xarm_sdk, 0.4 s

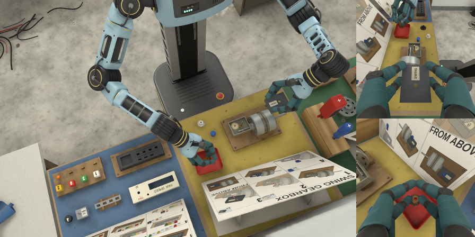R 600 -160 79, 52 52 -68, 70 -71 0, 0, tips 19 -6 131, 19 7 130, -19 13 132, -19 -14 131. L 518 116 162, -1 -69 -73, -100 1 0, 36, tips 19 26 131, 19 -26 131, -19 -33 132, -19 33 132. Base. Camera 826 -289 1165, -35 7 -93, 35 93 -7
right.set_servo_cartesian([600.2, -160.2, 78.6, 179.9, -47.2, 44.7])
right.set_gripper_position(0)
right.move_thumb(18.6, -6.2, 130.6)
right.move_index(18.6, 7.1, 130.3)
right.move_middle(-18.6, 12.6, 131.7)
right.move_ring(-18.6, -13.9, 131.1)
left.set_servo_cartesian([517.7, 115.7, 161.7, 179.8, -43.3, -90.3])
left.set_gripper_position(270)
left.move_thumb(18.6, 26.1, 131.0)
left.move_index(18.6, -25.6, 131.0)
left.move_middle(-18.6, -32.6, 132.0)
left.move_ring(-18.6, 32.6, 132.1)
base.move(0.0, 0.0, 0.0)

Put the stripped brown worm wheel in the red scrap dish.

right.set_servo_cartesian([603.3, -163.6, 62.4, 179.8, -47.2, 44.7])
right.move_thumb(18.6, -4.9, 129.7)
right.move_index(18.6, 4.4, 129.2)
right.move_middle(-18.6, 6.8, 129.8)
right.move_ring(-18.6, -8.9, 129.6)
left.set_servo_cartesian([517.7, 115.6, 161.7, 179.8, -43.4, -90.3])
left.set_gripper_position(274)
left.move_thumb(18.6, 25.6, 131.4)
left.move_index(18.6, -25.9, 131.1)
left.move_middle(-18.6, 10.9, 114.0)
left.move_ring(-18.6, -11.3, 113.1)
base.move(-0.1, 0.0, 0.0)
